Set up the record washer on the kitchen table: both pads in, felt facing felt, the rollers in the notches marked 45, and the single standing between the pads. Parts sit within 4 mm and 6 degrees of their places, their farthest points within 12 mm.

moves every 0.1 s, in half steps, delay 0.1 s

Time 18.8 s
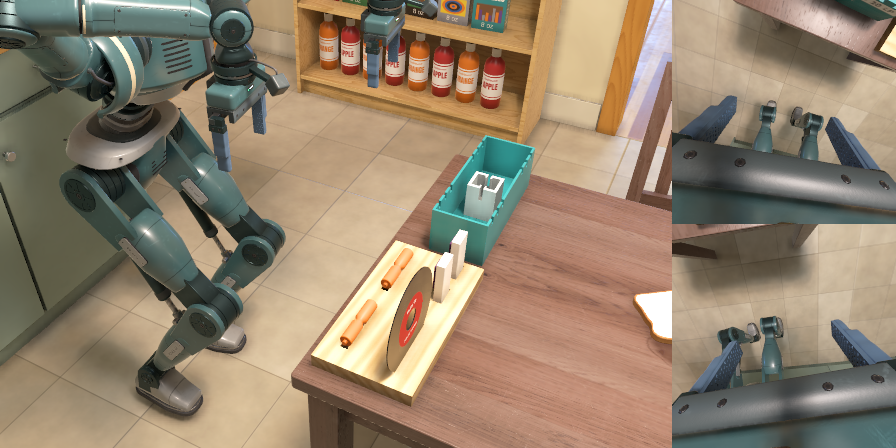C538 R465661502499600500463500407110e392595487 L527669585500600500463500407110e510627657

hold
B502499500
B507495499
B514489497
B521483496
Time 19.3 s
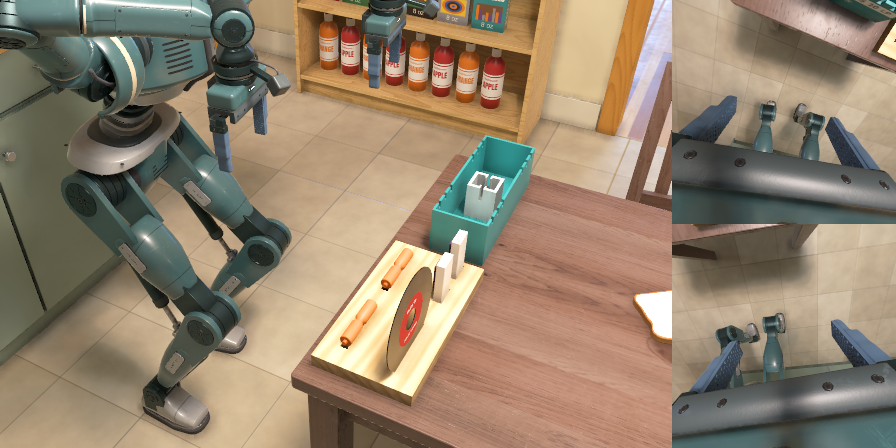C538 R466661500499600500463500407110e393595486 L528669584500600500463500407110e510627656

B528478495
B534474494
B538470493
B542467492
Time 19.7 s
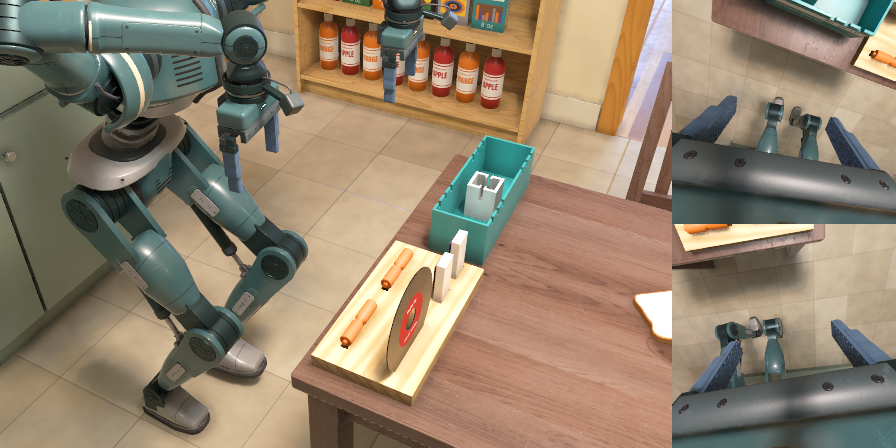C538 R473661483499600500461500408110e400595469 L537669565500600500461500408110e521627637

B545465492
B547464492
B548463492
B547463491
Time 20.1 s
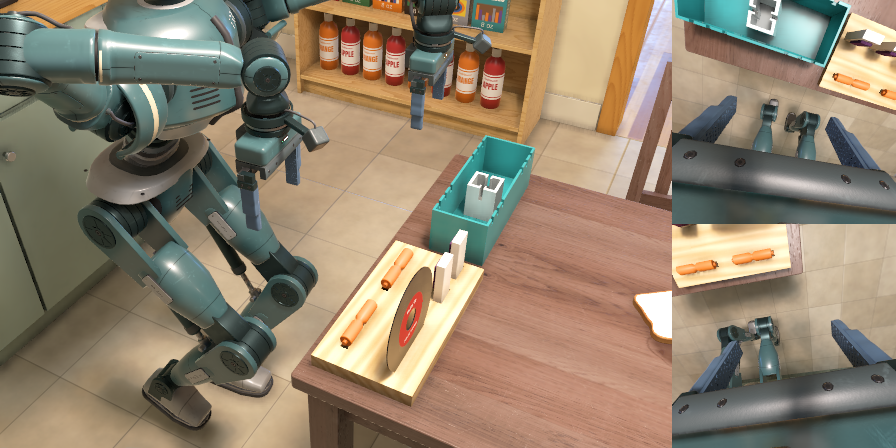C538 R483661459499600500459500409110e409595447 L548669539500600500459500409110e535627612

B545464491
B543466492
B540469493
B536472494
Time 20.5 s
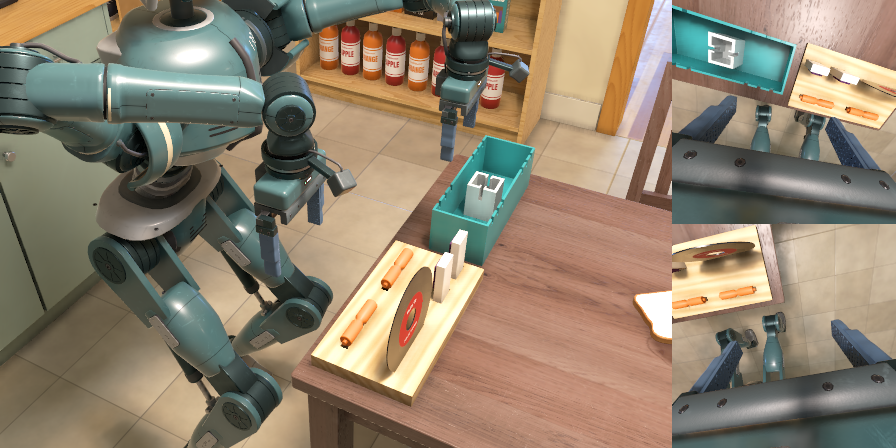C538 R490661438499600501457500410110e416595431 L557669518500600500457500410110e544627593

B530476495
B524481496
B518487497
B511492498
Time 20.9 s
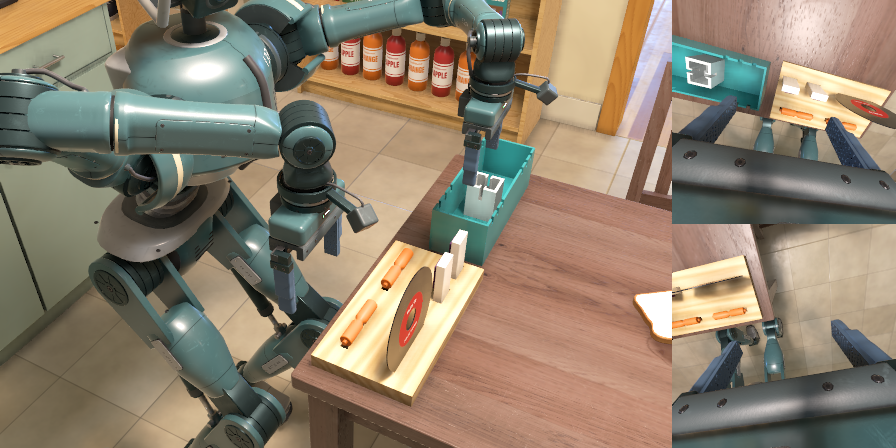C538 R495662423499600501455500411110e421595415 L564669502500600500455500411110e552627576

hold
hold
hold
hold
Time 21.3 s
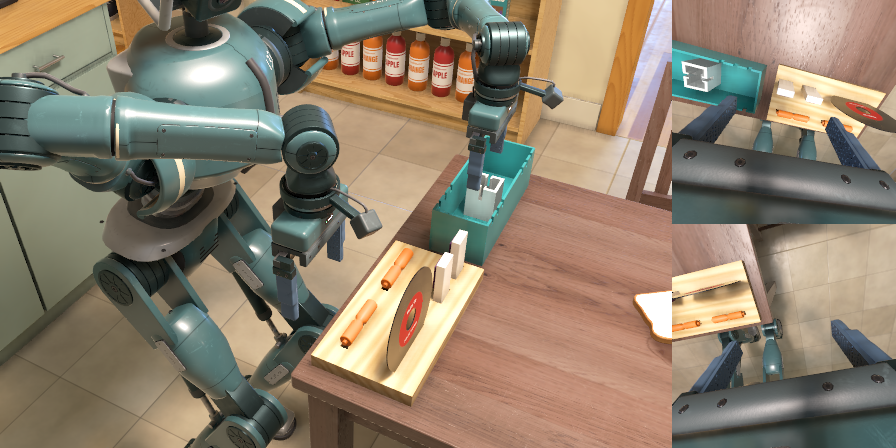C538 R496661422499600500455500411110e422595412 L564669500500600500455500411110e554627572

hold
hold
hold
E510504
E535513
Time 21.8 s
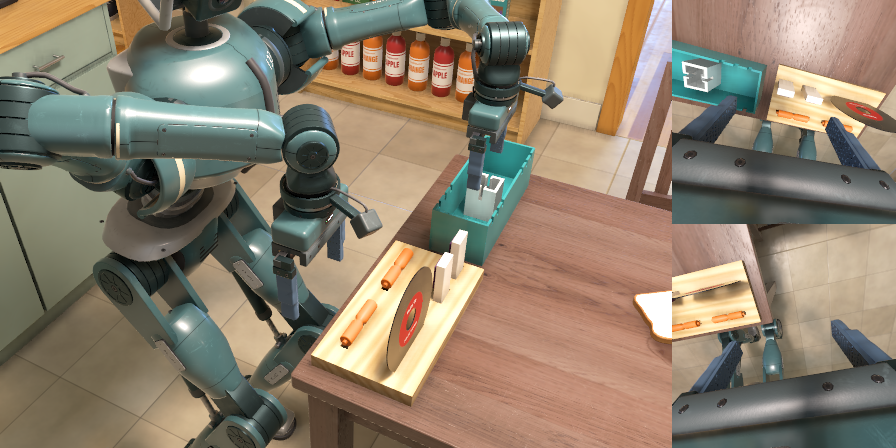C538 R496661422499600500455500411110e422595413 L565669500500600500455500411110e554627572

E569526
E600538
E617544
E615543
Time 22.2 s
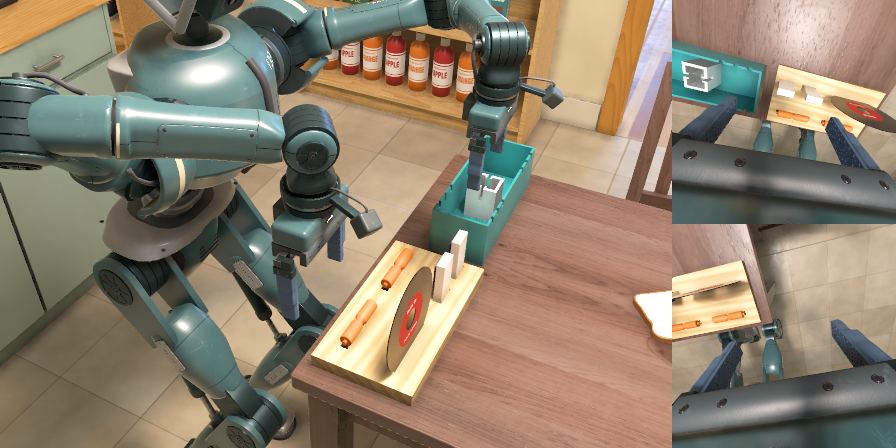C538 R496661422499600500455500411110e422595413 L565669500500600500455500411110e554627572

E594535
E559522
hold
hold
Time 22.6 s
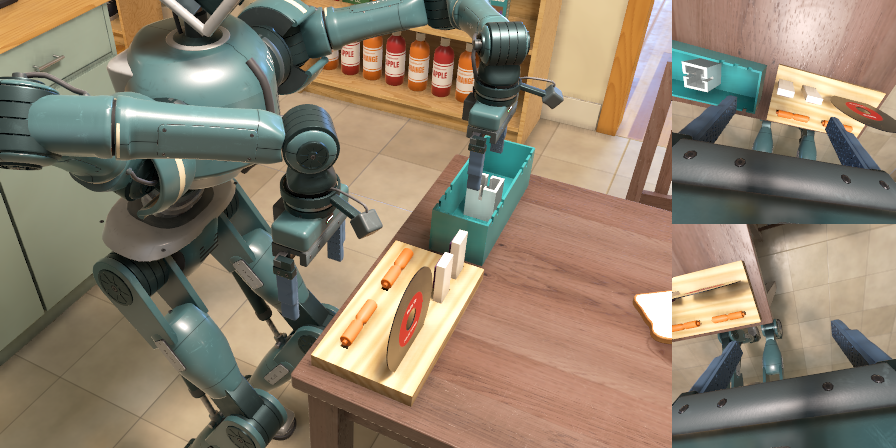C538 R496661422499600500455500411110e422595413 L565669500500600500455500411110e554627572

hold
hold
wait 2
R492500485 L496518501500500500460
R481500464 L490542499500502500460
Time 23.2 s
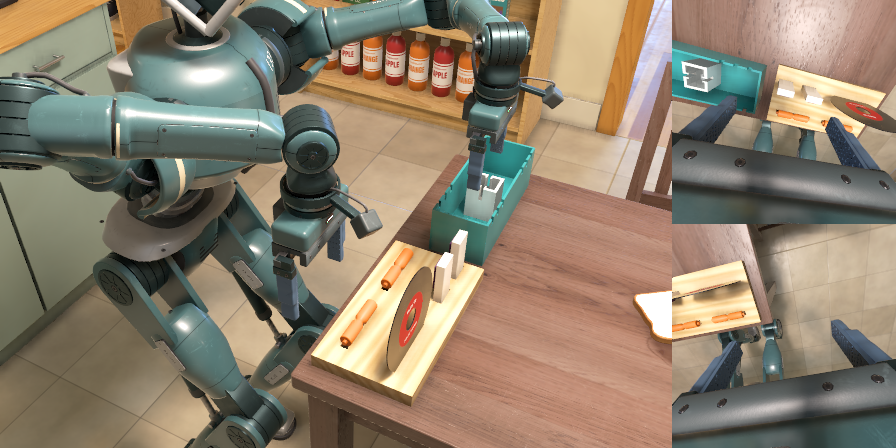C538 R496661422499600500455500411110e422595413 L565669500500600500455500411110e554627572

R470500441 L482574498500502500460
R465500430 L477598497500502500460
R468502440 L476610499500504500500
R478500456 L478606499
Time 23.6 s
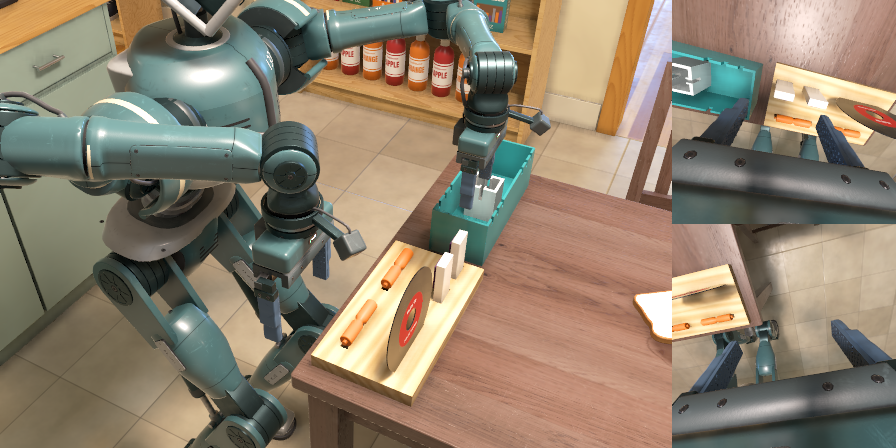C538 R490661409500600501455501411110e414602408 L560687499500600500454500411075e556636574

R489500479 L484580500
L490552499
L496526501
R500500500
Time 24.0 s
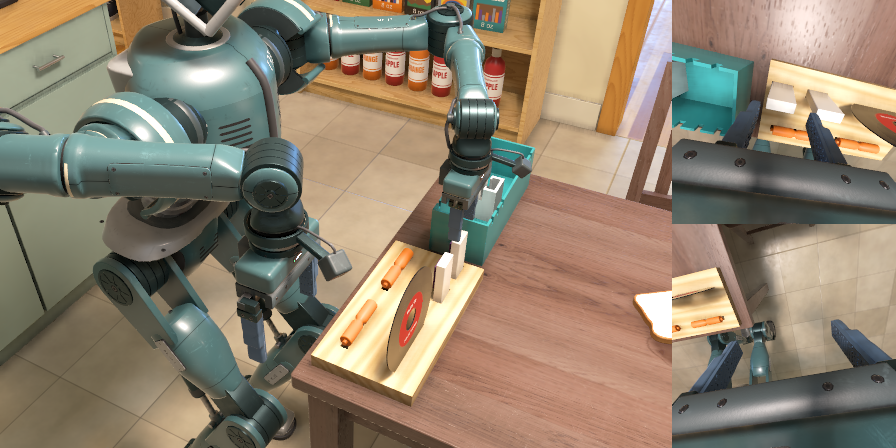C538 R488661405500600501455500411110e413603408 L557701499500600500453500412058e556642574

hold
hold
hold
L502512504500502500493
L505526505
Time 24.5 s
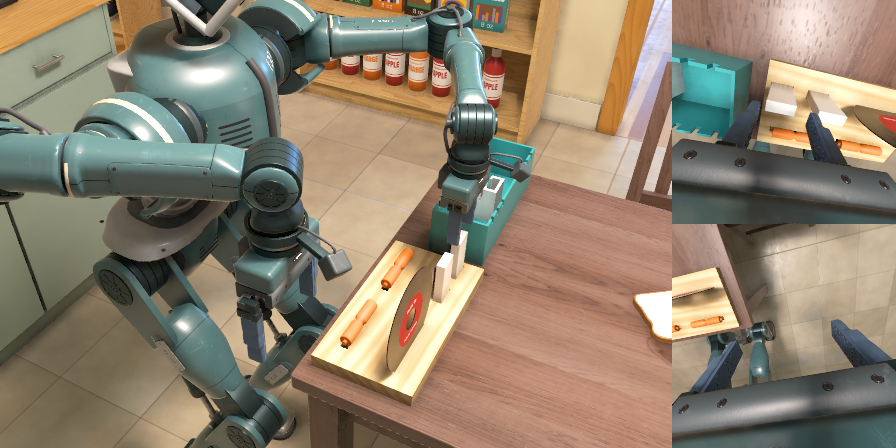C538 R488661405499600500455500411110e413603408 L557702499500600500453500412057e556642574

L503536506500500500500
L500538502
L500534500e500510502
L500528500e500506500
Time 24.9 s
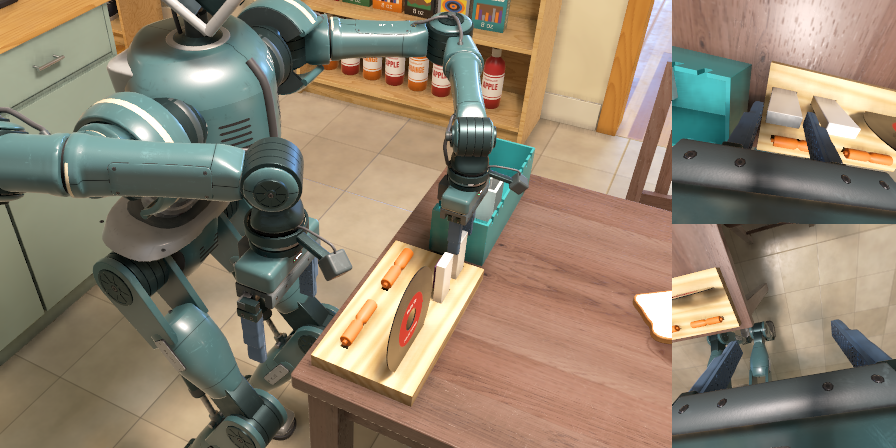C538 R488661405499600500455500411110e413603408 L558711500500600500452500412051e556646574

L500516500
hold
hold
L500500500498500500482
hold
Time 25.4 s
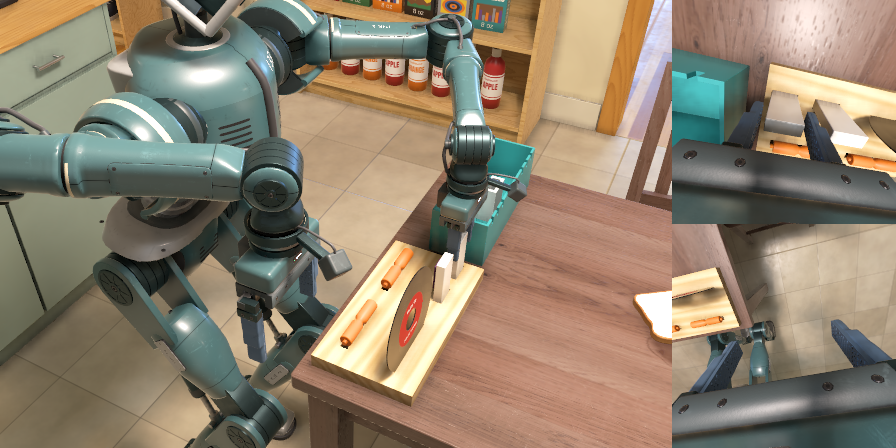C538 R488661405499600500455500411110e413603408 L558713500500600500452500412051e556647574

L500500500500500500500
hold
hold
L500500500500500500493
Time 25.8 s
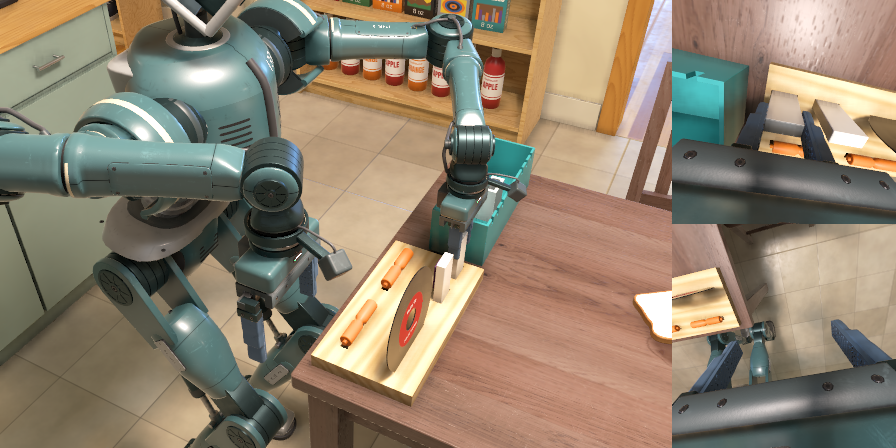C538 R488661405499600500455500411110e413603408 L558713500500600500452500412039e556647574

hold
L500500500500500500504
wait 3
L500482500
L500462500
L502442502
L503430506
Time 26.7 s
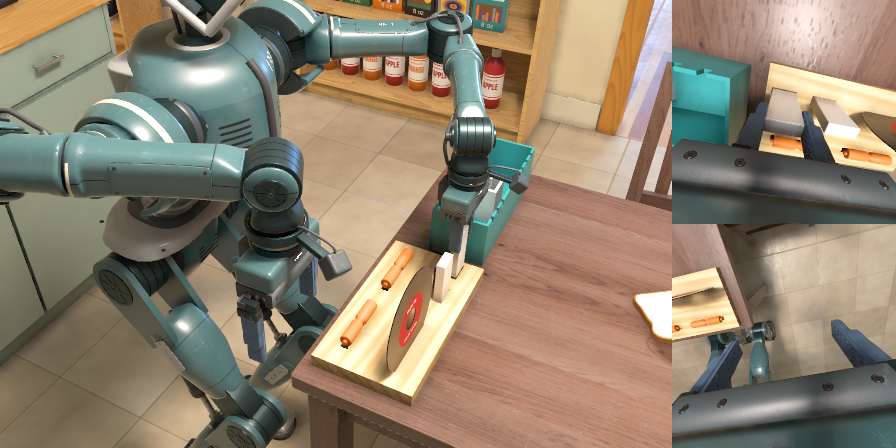C538 R488661405499600500455500411110e413603408 L558708500500600500452500412039e556645575

L509412519
L515404534
L526412557
L536432578
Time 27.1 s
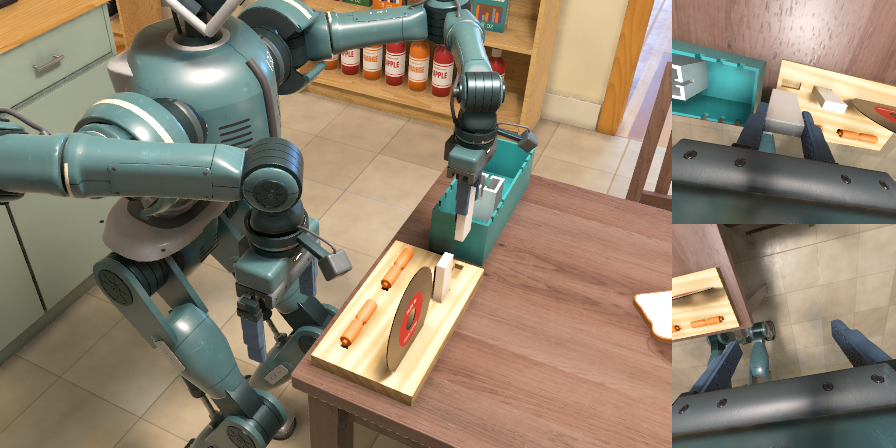C538 R488661405499600500455500411110e413603408 L560689506500600499452500412039e555637579

L544458593e482484583
L547480601
L547498603
L549510601
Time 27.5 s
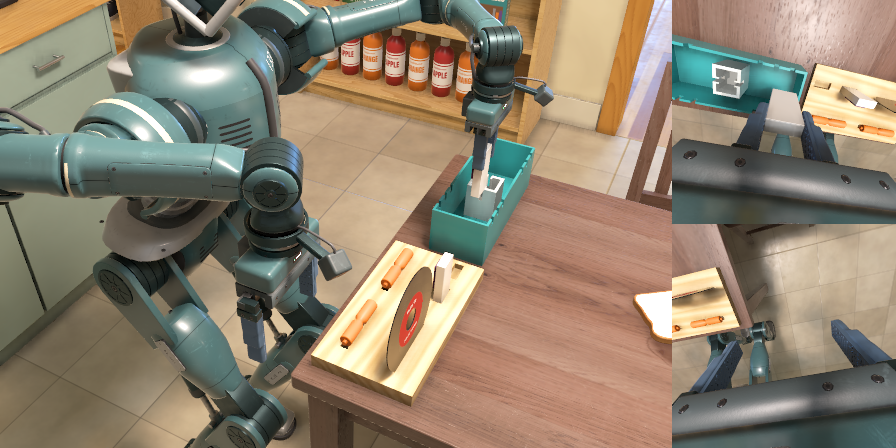C538 R488661405499600501455500411110e413603408 L571681529500600499452499412039e551635600

L544524595
L539532584
L527534557
L516530530
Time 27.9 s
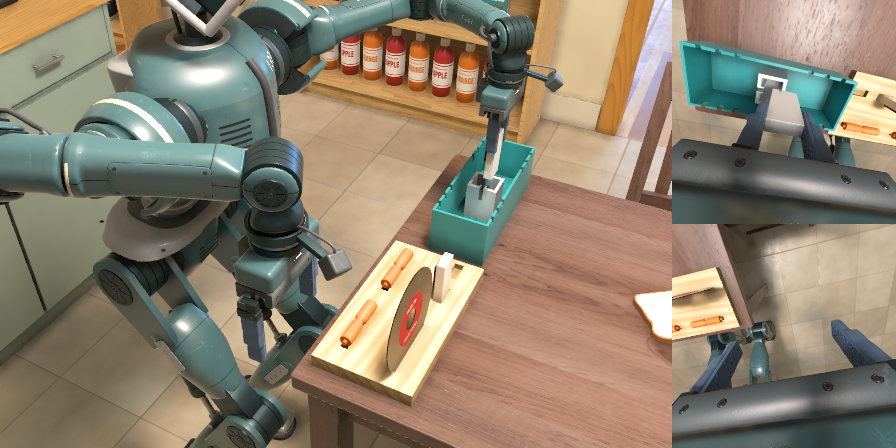C538 R488661405499600500455500411110e413603408 L579686545500600499452499412039e546638611

L505518511
hold
hold
L502512502
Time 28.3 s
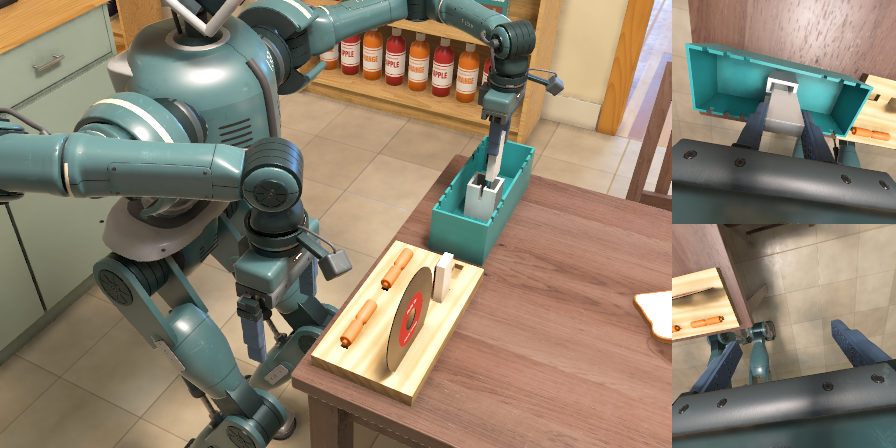C538 R488661405499600500455500411110e413603408 L580689547500600500452500412039e545640613

L506524503
L504526503
L502522502
L500522500
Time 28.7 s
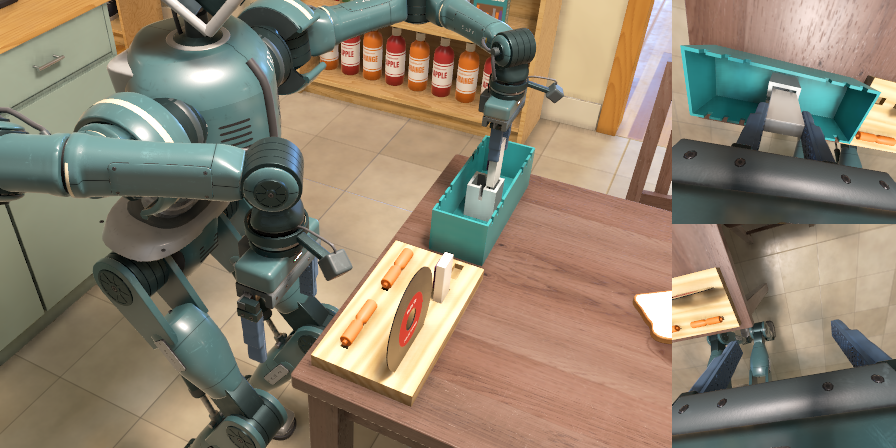C538 R488661405499600500455500411110e413603408 L581694548500600500452500412039e545641614

L500526500e500500500
L498536500
R500500500 L498542500
L498548500
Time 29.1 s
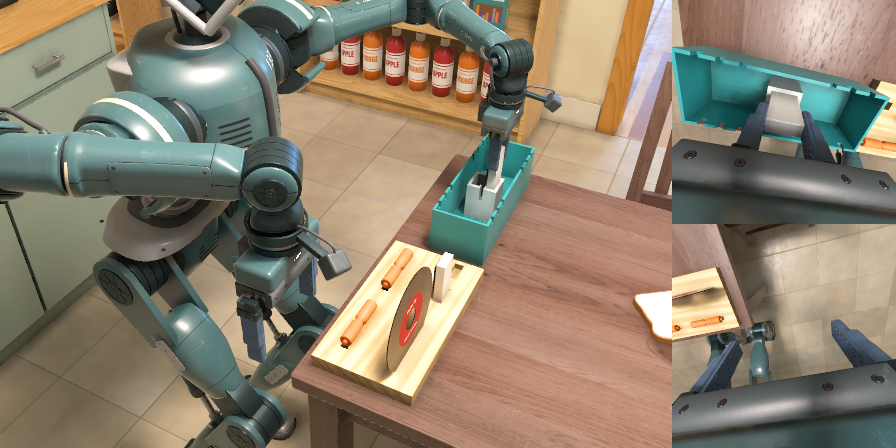C538 R488661405499600500455500411110e413603408 L581701548501600500452500412039e545643614

L498548500
L498544500
L498538500
L498526500
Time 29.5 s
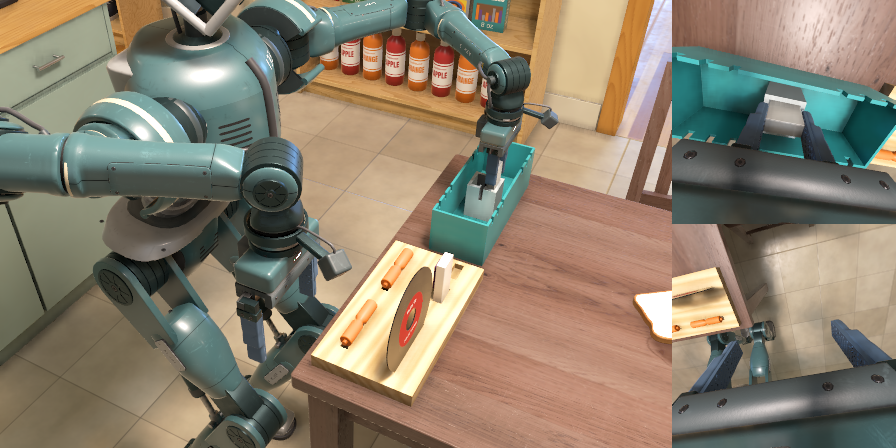C538 R488661405499600500455500411110e413603408 L581708548500600500452500412039e545645614

hold
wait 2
L498506500
L498502500500500502515
L498500500
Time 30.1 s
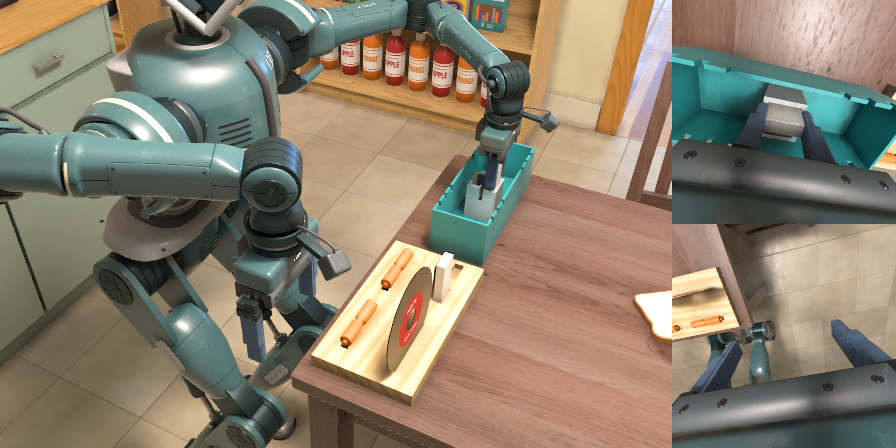C538 R488661405499600500455500411110e413603408 L581709548500600500452500412039e545646613

hold
hold
hold
hold
L500480500
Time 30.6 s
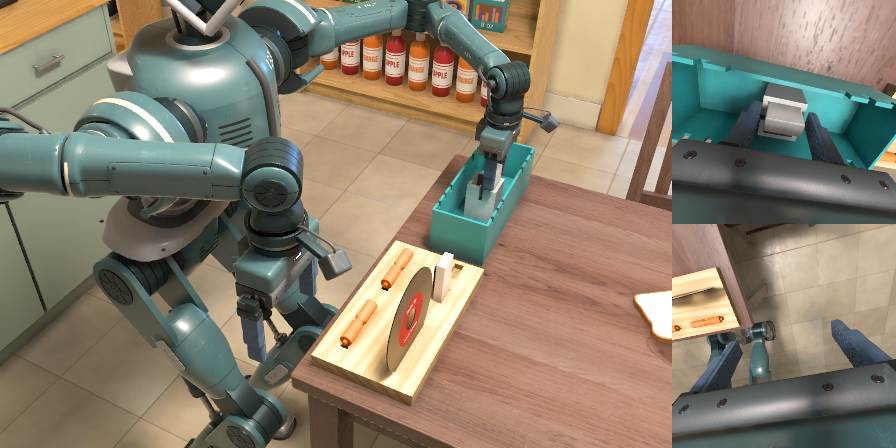C538 R488661405499600500455500411110e413603408 L581709548500600500452500412054e545646613

L500456498
L494426487
L484412472500500500504
L470422439
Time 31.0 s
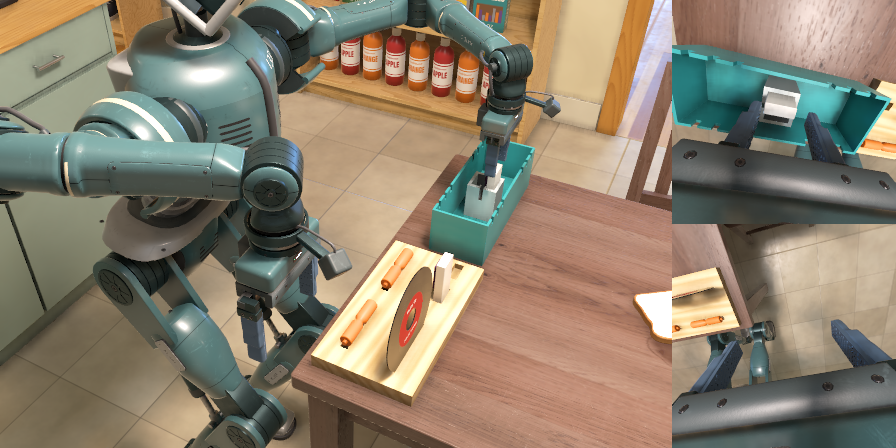C538 R488661405499600500455500411110e413603408 L580698546500600499452500412054e545643613

L456450411e528470438
L446478394
L444498390
L446514390
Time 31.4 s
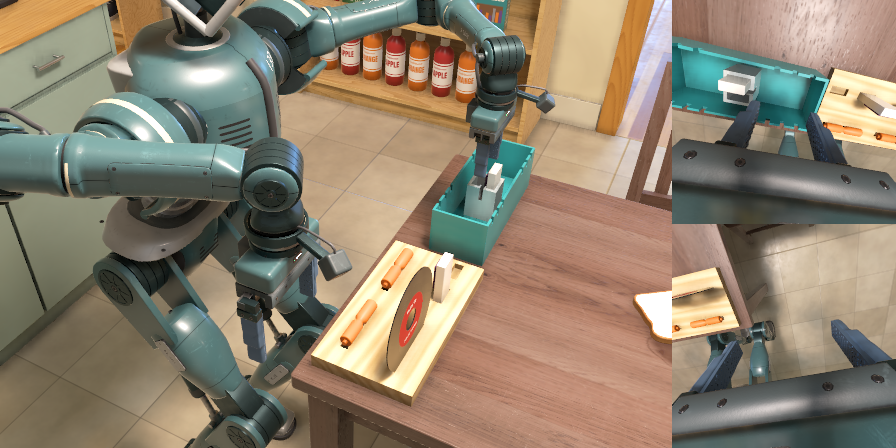C538 R488661405499600500455500411110e413603408 L570688527500600500452500412058e550638602

L447522388
L446528390
L446534392e509504398
L449538398
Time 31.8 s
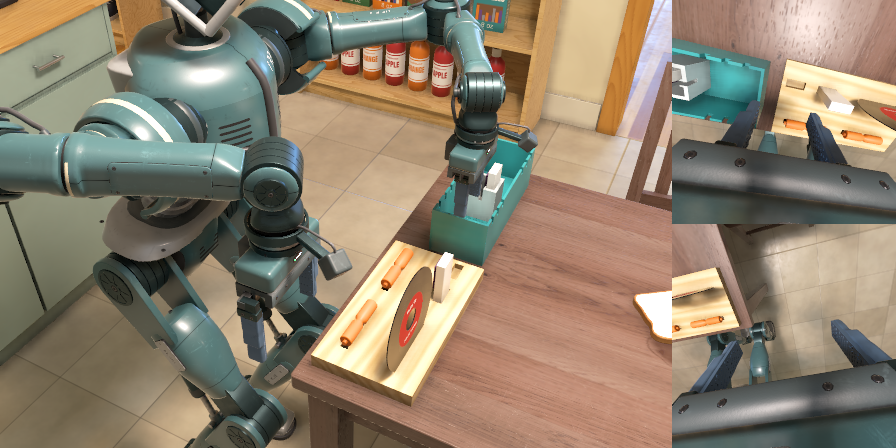C538 R488661405499600500455500411110e413603408 L557694501500600500452500412058e556638575

L454538407
L465534432
L481526458
L491514481
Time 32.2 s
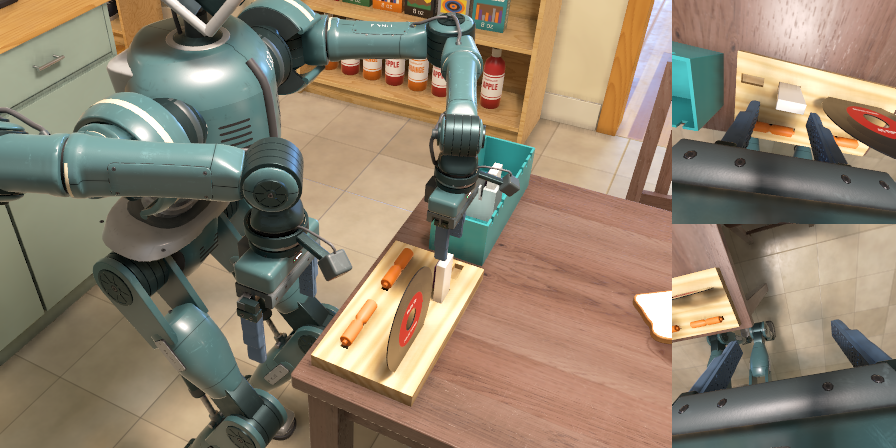C538 R488661405499600500455500411110e413603408 L550701486500600500452500412058e555641562

L497506494
hold
hold
L502512502500500500492
L502526502
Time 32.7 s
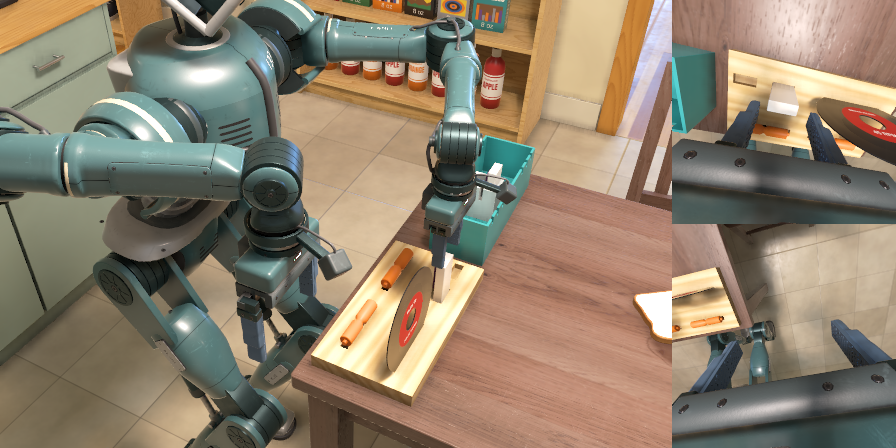C538 R488661405499600500455500411110e413603408 L549702485500600500452500412058e555642559

L500536502
L500538502
L500534500
L500526500
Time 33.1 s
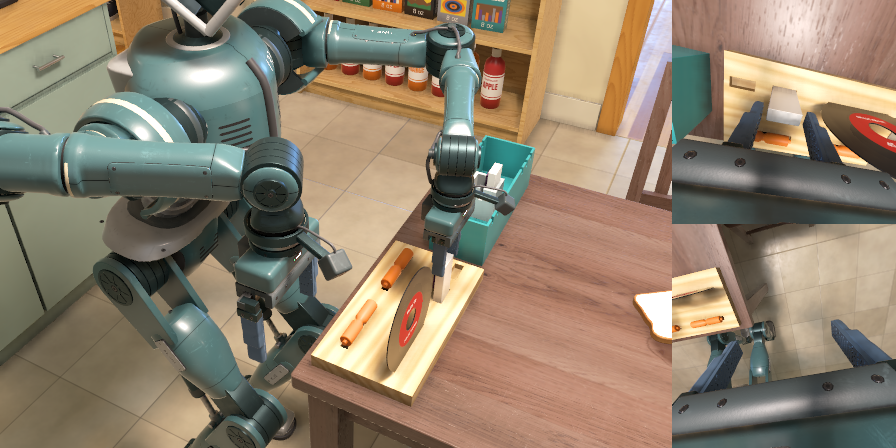C538 R488661405499600500455500411110e413603408 L550710485500600500452500412050e555646559

L498516500
hold
hold
L500500500500500500483
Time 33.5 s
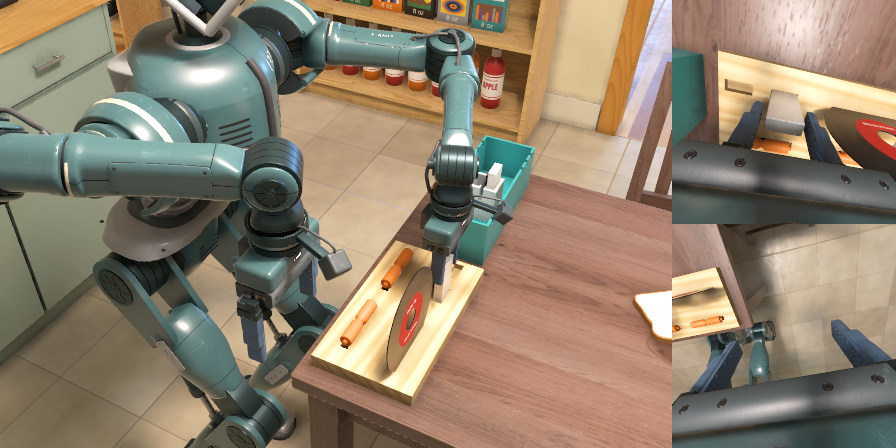C538 R488661405499600500455500411110e413603408 L550713485500600500452500412050e555647559

hold
hold
hold
hold
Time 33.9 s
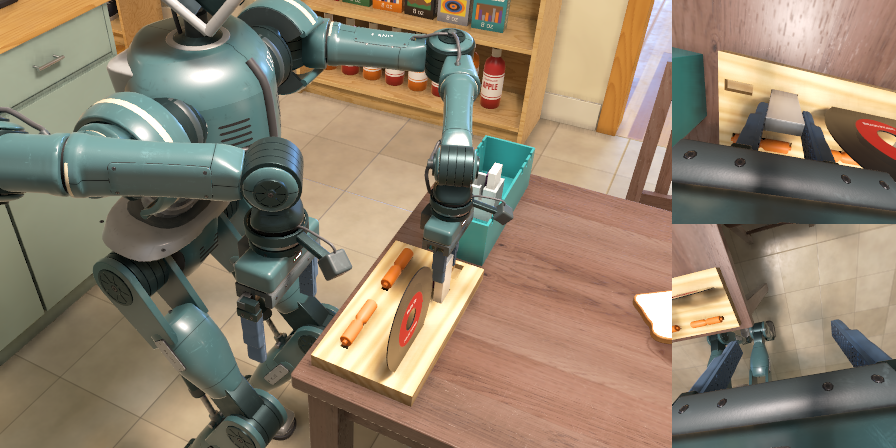C538 R488661405499600500455500411110e413603408 L550713485500600500452500412039e555647559

L500500500500500500493
hold
L500500500500500500504
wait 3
L500480500
L500460502500498500500
L503438510500488500500
L507428519500474500500
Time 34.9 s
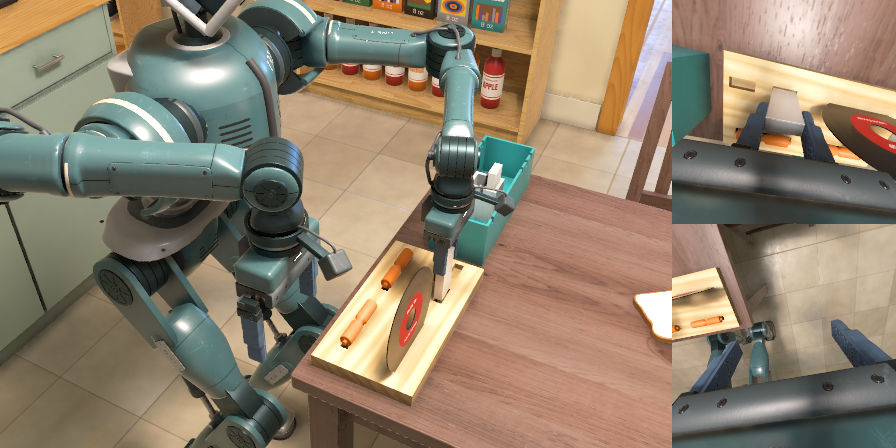C538 R488661405499600500455500411110e413603408 L550705486500600500456500410039e555644560

L515430534500452500500
L519440550500432500500
L522454558500424502500
L522464558500422502500e499476557
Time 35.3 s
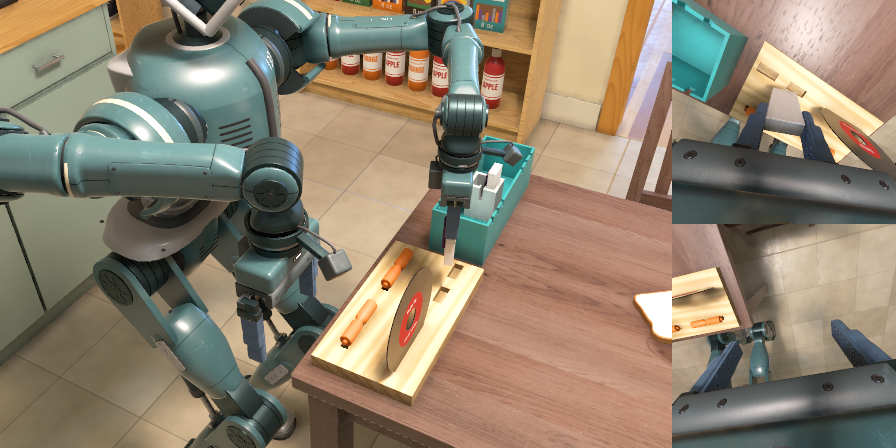C538 R488661405499600500455500411110e413603408 L553693494500600500491500400039e555638567

L521472556500422500500e497478555
L519476556502422500500e495482557
L522480558502422500500
L522482558500422500500
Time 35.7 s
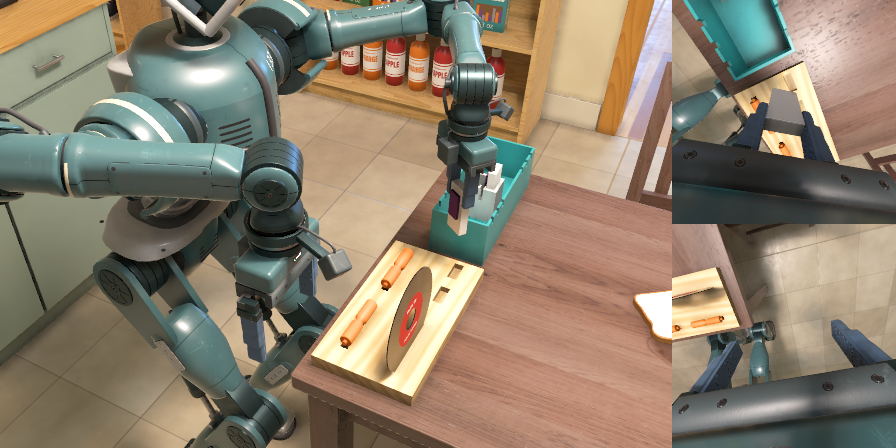C538 R488661405499600500455500411110e413603408 L557687506500600500548500412039e555634579

L522484558500422500500
L522484558500422500500
L522484558500422502500
L522486558500422502500
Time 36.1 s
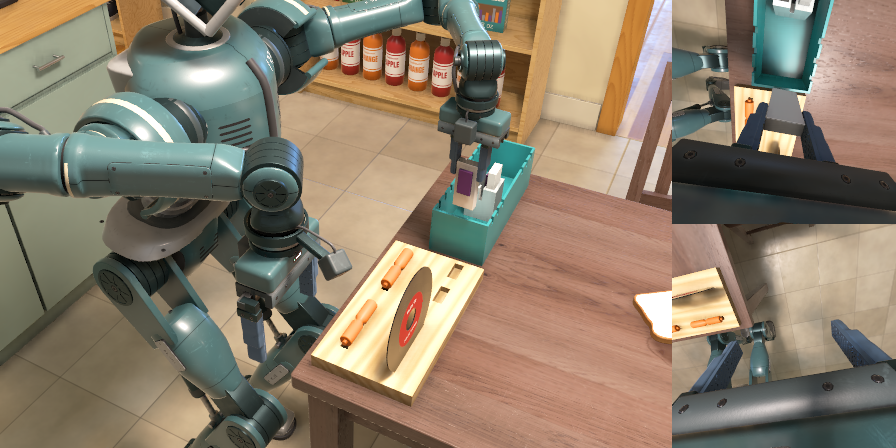C538 R488661405499600500455500411110e413603408 L562683520500600500591500459039e552633594

L521488556500422500500e482492551
L519490556500422500500
L519492556500424500500
L522492558500424500500
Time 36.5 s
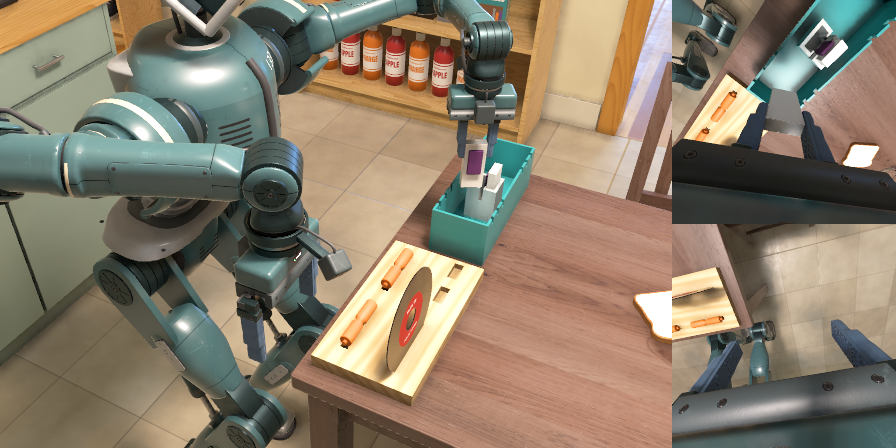C538 R488661405499600500455500411110e413603408 L566681530500600499600500508039e549632602

L522494558500422500500
L522496558500422500500
L521500556502422500500
L521504556502424500500e478502535
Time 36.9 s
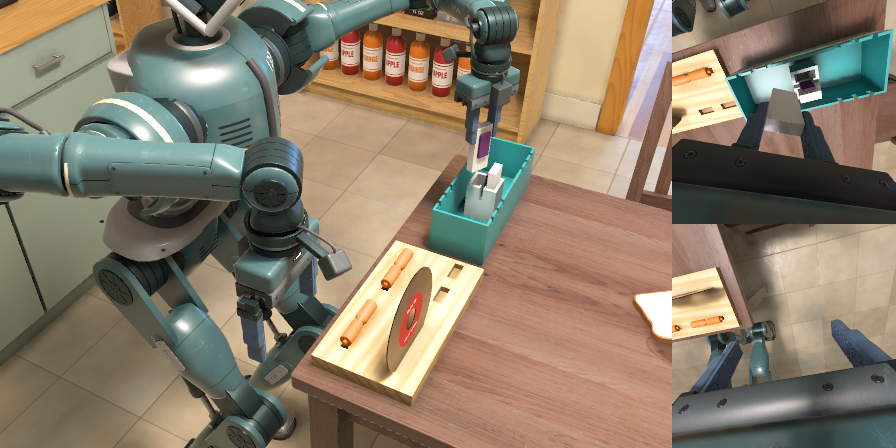C538 R488661405499600500455500411110e413603408 L571680544500600500574500567039e544634614

L518512546500438500500e480500531
L512516533500456500500e487506522
L506512515500478500500
hold
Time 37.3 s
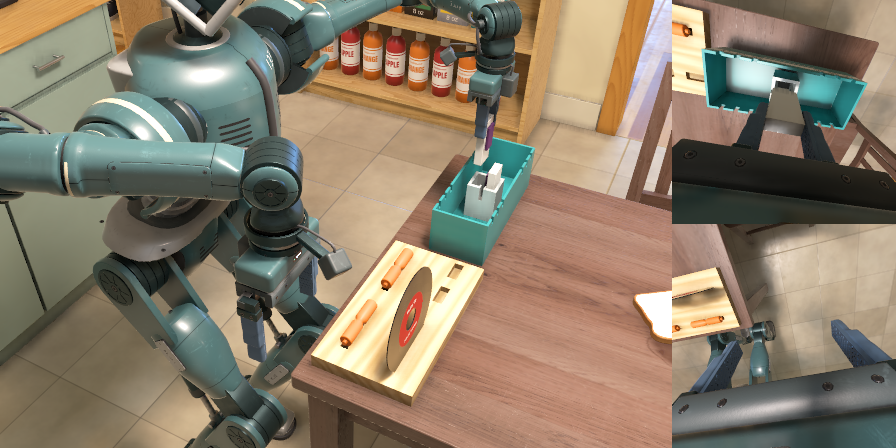C538 R488661405499600500455500411110e413603408 L574683552500600500548500588039e541634618

L500500500500500500500
hold
L500502500
L500512498
L500526498
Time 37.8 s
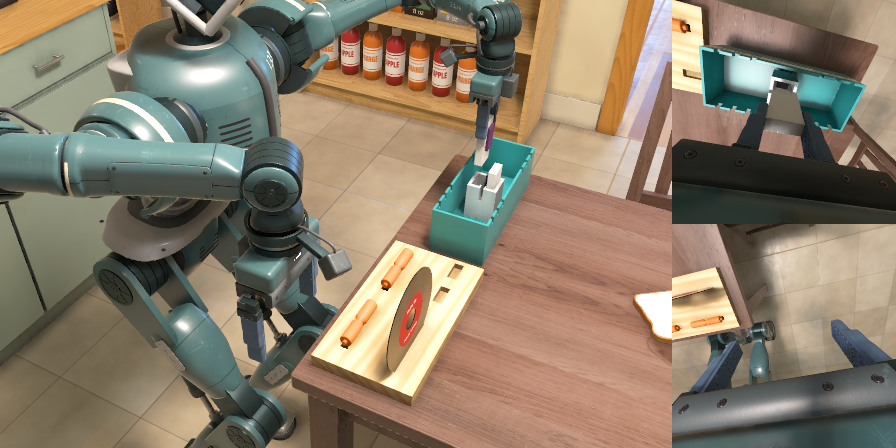C538 R488661405499600500455500411110e413603408 L574684552500600500547500588039e541635618

L500538500
L500542500
L500536500
L500526500
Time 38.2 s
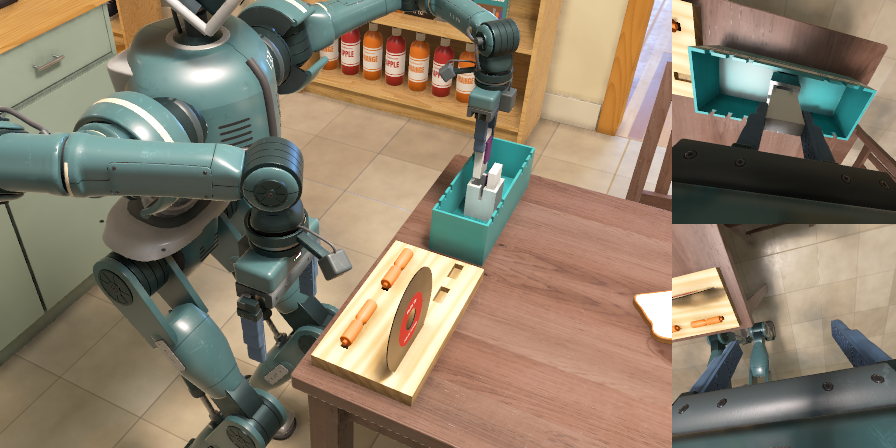C538 R488661405499600500455500411110e413603408 L574691551500600500548500588039e541637619

L500518500
L500516500
L500524500
L500532500
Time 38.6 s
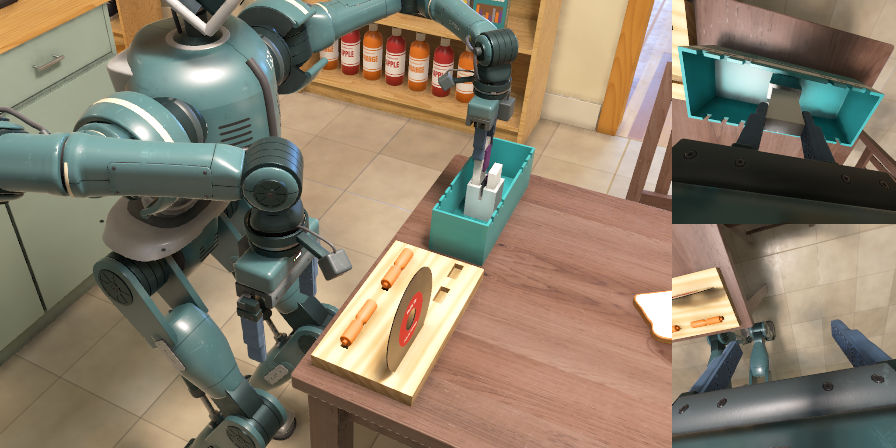C538 R488661405499600500455500411110e413603408 L574695552500600500547500588039e541638619

L500538500
L500540500
L500542500
L500542500
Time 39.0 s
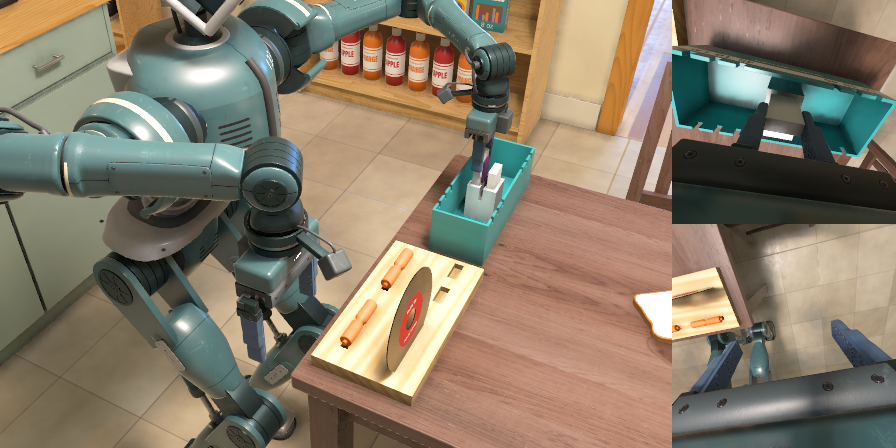C538 R488661405499600500455500411110e413603408 L574704552500600500547500588039e542641618

L500538500
L500532500
L500522500
hold
